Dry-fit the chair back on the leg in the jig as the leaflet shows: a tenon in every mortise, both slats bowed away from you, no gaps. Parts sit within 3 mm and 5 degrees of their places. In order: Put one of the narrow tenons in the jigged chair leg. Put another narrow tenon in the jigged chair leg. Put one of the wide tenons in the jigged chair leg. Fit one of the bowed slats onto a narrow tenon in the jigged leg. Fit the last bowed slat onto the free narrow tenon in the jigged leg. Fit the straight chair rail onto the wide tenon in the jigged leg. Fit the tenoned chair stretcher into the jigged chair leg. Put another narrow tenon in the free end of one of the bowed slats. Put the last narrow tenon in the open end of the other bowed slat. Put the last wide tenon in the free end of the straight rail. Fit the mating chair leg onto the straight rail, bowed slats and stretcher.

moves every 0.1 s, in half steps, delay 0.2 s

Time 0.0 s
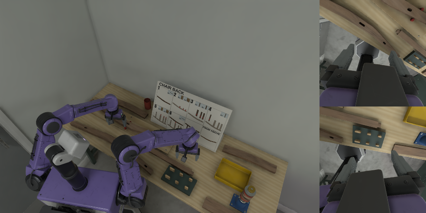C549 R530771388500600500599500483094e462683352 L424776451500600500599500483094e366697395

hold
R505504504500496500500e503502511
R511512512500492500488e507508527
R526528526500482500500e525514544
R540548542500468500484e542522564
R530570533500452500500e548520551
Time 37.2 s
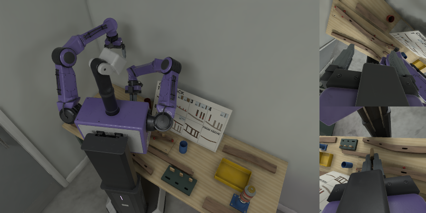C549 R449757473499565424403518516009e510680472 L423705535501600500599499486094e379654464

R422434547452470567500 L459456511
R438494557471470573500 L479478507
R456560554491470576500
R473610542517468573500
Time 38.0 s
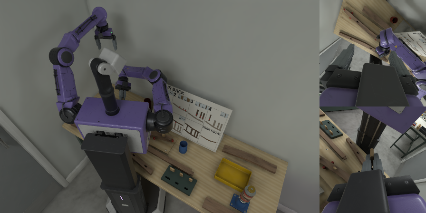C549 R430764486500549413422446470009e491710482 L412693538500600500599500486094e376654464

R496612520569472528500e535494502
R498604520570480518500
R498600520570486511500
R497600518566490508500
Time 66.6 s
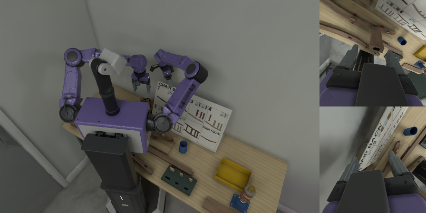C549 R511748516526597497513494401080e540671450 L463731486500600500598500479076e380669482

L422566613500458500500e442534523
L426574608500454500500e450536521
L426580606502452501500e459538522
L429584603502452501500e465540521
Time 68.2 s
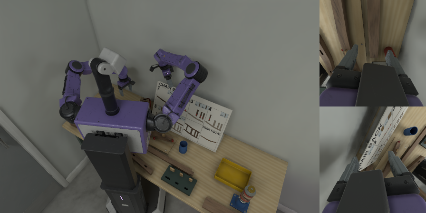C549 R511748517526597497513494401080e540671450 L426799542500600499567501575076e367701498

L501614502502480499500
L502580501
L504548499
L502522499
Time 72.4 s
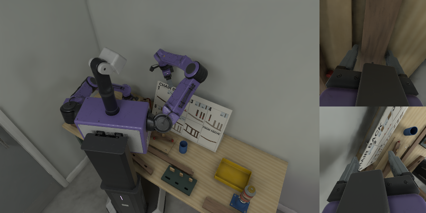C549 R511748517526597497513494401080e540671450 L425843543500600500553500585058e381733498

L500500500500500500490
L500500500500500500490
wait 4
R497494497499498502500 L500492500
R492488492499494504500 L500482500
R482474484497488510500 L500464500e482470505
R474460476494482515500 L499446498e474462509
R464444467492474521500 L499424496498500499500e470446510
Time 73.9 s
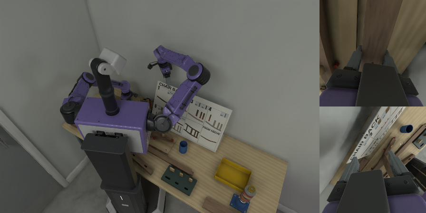C549 R504738511512599496532493406080e544670443 L425829543501600498553501585054e374721500

R448424456497450541500 L491362435456508487500e440450491
R448424456501448542500 L489368428452508486500e445458489
R448424456505448543500 L488372424450508486500e453466489
R449426459507448541500 L489376422448508485500
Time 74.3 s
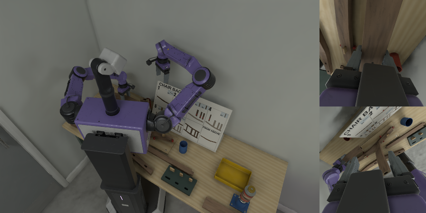C549 R495725503490599494558501419080e549672437 L424806534507597476556516581054e364711499

R451426459511448543500 L490376418447508483500
R452424457513448541500 L490376418447506483500
R450422457516448540500 L490376416445506482500e468478487
R450420457521448537500 L494378417445506482500e472484488
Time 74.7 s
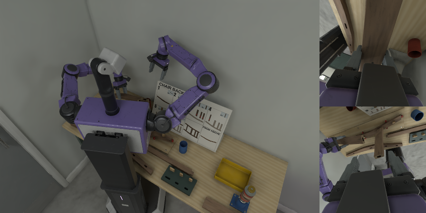C549 R486712496468594493578522441080e554675433 L422785520514585448562533571054e356705496

R450418457524448534500 L498378418445508480500
R452416457526450526500 L504378418448506479500
R454412456526450518500 L511376416448506479500e480482488
R458410457526452510500 L520376414447504481500e480486488
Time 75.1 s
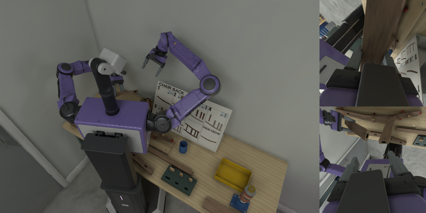C549 R478698489451587492585545472080e556676432 L421764506520563425568546556054e351701494

R460410459527454506500e475476516 L528378414449506481500e488492492
R465410469526458505500 L539384415451504482500
R471416479522464504500e474492540 L548390418455504481500
R474446489515474504500e481504545 L553400422459502484500
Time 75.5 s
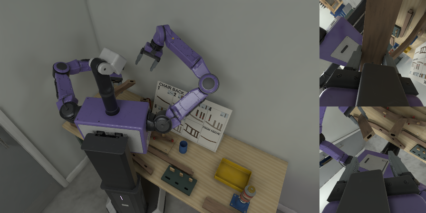C549 R470682481449585491585552504080e552672433 L424744491523536409575552540054e349699492

R475484493510482503500e492512537 L554406428465500486500
R480508496 L545426444472500490500
R485514496 L532444459479500492500
L519468476
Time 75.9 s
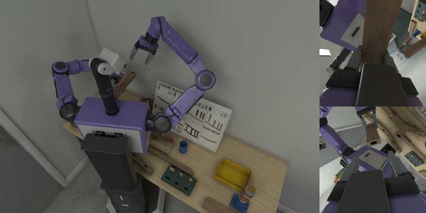C549 R466674479448585491582552522080e549673439 L433727478524512404580553527054e349698492

R496504499 L510484488
hold
hold
L500498500
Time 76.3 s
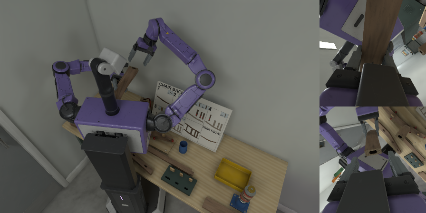C549 R464676479448585491582552523080e549673440 L436722474524505403582553523054e350698492

hold
R497506497
R487522494
R479536494501500502500
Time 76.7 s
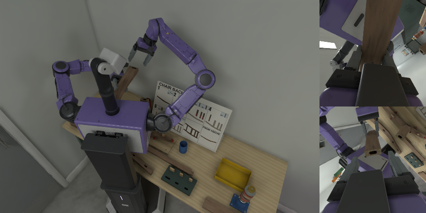C549 R464676479448585491582552523080e549673440 L436722474524505403582553523054e350697492

R474540495
R477538493
R481534495
R483530495
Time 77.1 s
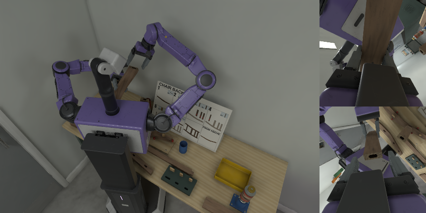C549 R461682478447585491582553523080e551675440 L436722474524505403582553523054e350697492

R482528497
R484526498
hold
hold
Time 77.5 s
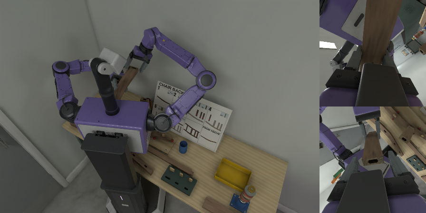C549 R458687477447585491581553523080e551676441 L436722474524505403582553523054e350697492

R499500498
R499500498500500500460
R501500498500500500460
R500500500500500500460
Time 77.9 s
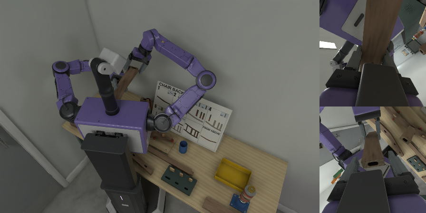C549 R457689477447585491581553523065e551676442 L436722474524505403582553523054e350697492

R500500500500500500490
R500500500500500500490
R500500500500500500490
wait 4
L501500498500500500526
hold
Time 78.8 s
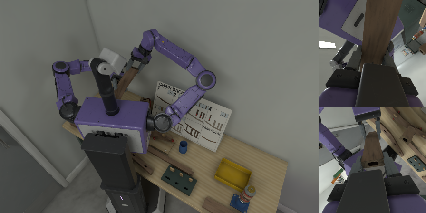C549 R457689477447584491581553523053e551677442 L436722474524505403582553523054e350698492

hold
hold
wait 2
L497498512
L489498538
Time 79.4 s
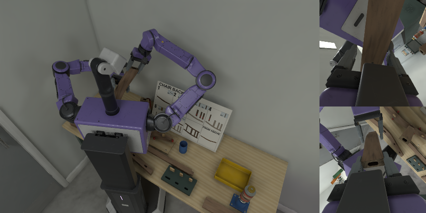C549 R457689477448585491582553523053e551676442 L436722474524505403582553523080e350697492

L484496564
L481498576
R500498500 L481496567503500497500
L484492543508500494500
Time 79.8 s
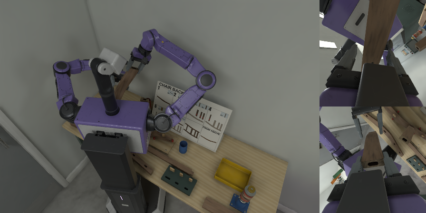C549 R457689477448585491582553523053e551676442 L435721481524505403582553523080e351698493

R504498501 L483484522518500486500
R512498508501504502500 L478474510534500476500
R527498522501508502500 L472466511551502467500e465472476
R550498543503518503500 L467460514564506458500e459470470
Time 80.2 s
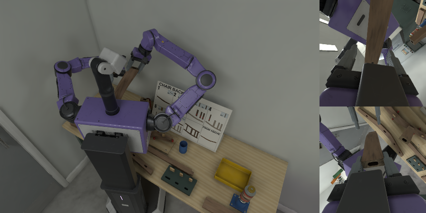C549 R458689478448585492582553523053e551677441 L431719489525512404585544528080e351697492

R574498562503526505500 L466460517571510454500
R594496581506536508500 L465460519576516453500
R604496590507542510500 L465460521579522456500
R609496593507548512500 L465458521578528460500e469476470
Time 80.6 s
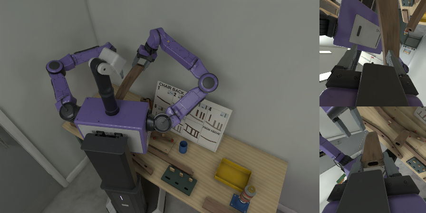C549 R466689486446584499583553515053e554679439 L426713491528538412593512535080e345693489

R610498596506550514500 L463456521577532464500
R610498596506548516500 L462456523569532470500
R606498594505544518500 L465460521558530477500
R600496587506538516500 L475468516544522485500
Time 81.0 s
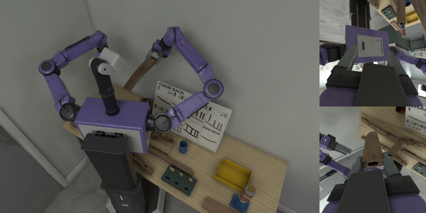C549 R487689504443580521580559491053e561686433 L419705495529571435595473513080e339688482

R587498574504532514500 L483480510527516491500
R564498553504522509500 L491488504514508496500
R540496534504512507500
R518496518503506505500
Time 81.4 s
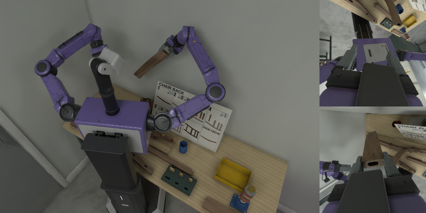C549 R503689517443575534572565477053e563689432 L416701498528581448594465496080e337686480

L498500499
hold
hold
hold
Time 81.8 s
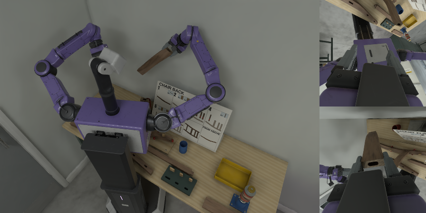C549 R505688519443574536571567476053e563690432 L415700498528581448594465495080e337685479

hold
R499496498
hold
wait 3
B500500499
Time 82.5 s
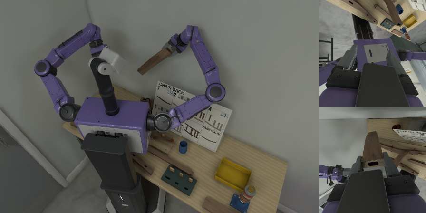C549 R505688519443574536571567476053e563689432 L415700498528581448594465495080e337685480

B499500494
B498500487
B497500478
B496500470
B495500462
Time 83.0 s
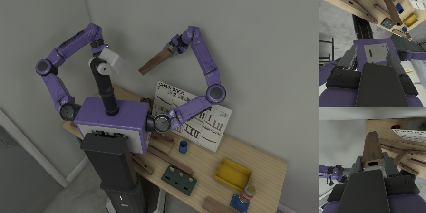C549 R508688517444574537570566474053e563689429 L417701498526581447593465493080e338685481

R503498497 L502500499 B494500456
R503498497 L502500499 B493500449
B492500443
R501496496 B491501437
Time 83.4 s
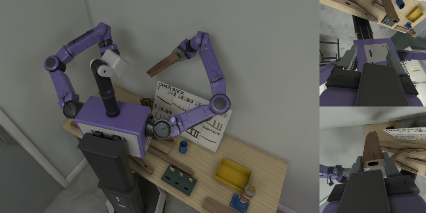C549 R521688505448574543566567466053e565689413 L429701497520581445592465482080e347685489

B490501432
B489501428
B489501424
L499498498 B489501421
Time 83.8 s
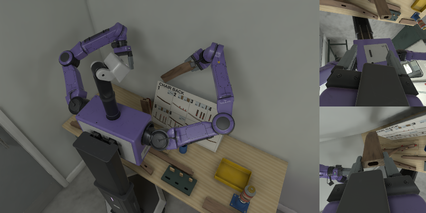C549 R541688479459574554557567452053e563690377 L449701492507581442586465462080e369685503

R499498498 B489501418
B488501417
B488501416
L499500498 B488501416
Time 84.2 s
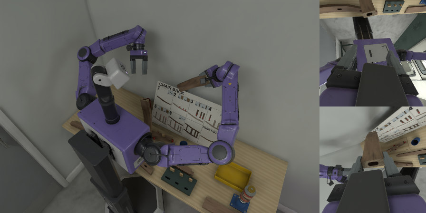C549 R555688447473574562544566440053e552690342 L470700481493581442574465443080e395685511

B488501416
B488501418
B489501421
B490501424
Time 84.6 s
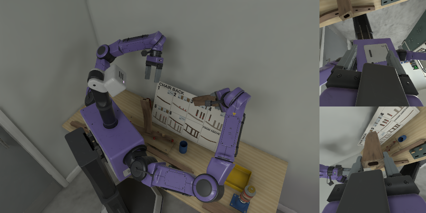C549 R561688410490574567527567431053e532690310 L487701465479581445557465426080e422685513

B490501428
B490501432
R498496501 B491501437
B492501443
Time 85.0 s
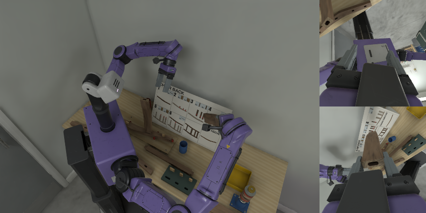C549 R560688381503574567513567427053e514690291 L498701450468581451542465416080e440685510

B493501450
R501498504 L499500504 B494500456
R501498504 B495500463
B495500470
